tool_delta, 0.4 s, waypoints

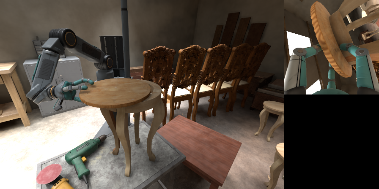R -237 221 547, 99 -14 -10, 15 49 86, 51, tips 0 -33 147, 29 17 147, -29 17 147. Camera 1279, 0 41 91, 100 0 0

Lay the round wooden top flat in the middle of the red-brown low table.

R490517501500500500501t500499500i501500500m500500499
